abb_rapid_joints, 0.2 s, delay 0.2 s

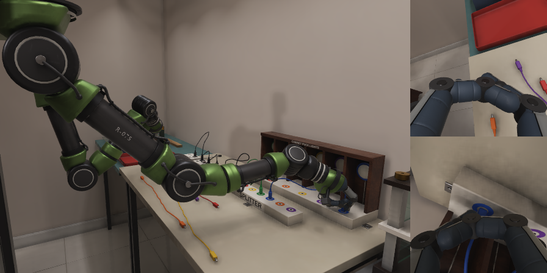R joints 6 39 58 133 45 83, 846 -364 39, 58 -6 -81, -38 86 -34, 0, tips 0 -9 144, 12 -22 97, -12 11 142. L joints -1 6 135 148 103 -57, 447 386 176, -9 81 -57, 90 -18 -40, 0, tips 0 11 146, 12 21 97, -12 -24 147. Torso joints 552. Base. Camera 82 -842 419, 48 85 -19, 87 -49 0
T_ROB_R: MoveAbsJ [6.5,39.0,58.0,133.5,45.2,83.3], vmax, fine, tool0;
T_ROB_R: g_MoveTo 0.0;
T_ROB_R: Set_thumb [0.0,-9.3,144.4];
T_ROB_R: Set_index [11.5,-21.7,97.2];
T_ROB_R: Set_middle [-11.5,10.7,142.1];
T_ROB_L: MoveAbsJ [-0.7,5.9,135.1,148.0,102.8,-57.2], vmax, fine, tool0;
T_ROB_L: g_MoveTo 0.0;
T_ROB_L: Set_thumb [0.0,11.0,145.9];
T_ROB_L: Set_index [11.5,21.5,97.3];
T_ROB_L: Set_middle [-11.5,-24.4,146.6];
Set_torso [551.8];
Set_base [0.0,0.0,0.0];

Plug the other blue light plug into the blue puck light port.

T_ROB_R: MoveAbsJ [6.6,39.4,56.2,132.8,44.2,83.8], vmax, fine, tool0;
T_ROB_R: Set_thumb [0.0,4.9,137.9];
T_ROB_R: Set_index [11.5,-22.0,97.3];
T_ROB_R: Set_middle [-11.5,-11.0,130.2];
T_ROB_L: MoveAbsJ [-0.8,6.0,134.9,148.0,102.8,-57.2], vmax, fine, tool0;
T_ROB_L: Set_thumb [0.0,11.1,145.8];
T_ROB_L: Set_index [11.5,21.7,97.8];
T_ROB_L: Set_middle [-11.5,-24.3,146.7];
Set_base [0.0,-0.1,0.0];
